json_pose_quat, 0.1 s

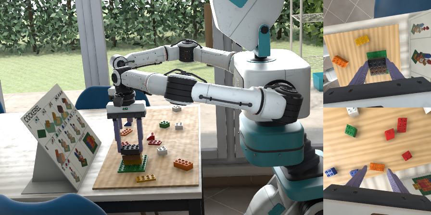R 577 -337 56, 0 0 -100, 46 89 0, 76. L 531 22 86, 0 0 -100, 100 -7 0, 63. Base. Camera 387 1606 733, 1 -95 -30, -100 1 -7
{"right": {"position": [0.577, -0.337, 0.056], "rotation": [0.000, -0.236, -0.972, 0.002], "gripper": 0.076}, "left": {"position": [0.531, 0.022, 0.086], "rotation": [0.002, -0.731, -0.683, -0.001], "gripper": 0.063}, "base": [0.000, 0.000, 0.000]}

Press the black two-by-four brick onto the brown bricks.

{"right": {"position": [0.577, -0.337, 0.055]}, "left": {"position": [0.531, 0.021, 0.082], "rotation": [0.002, -0.731, -0.682, -0.001], "gripper": 0.053}}
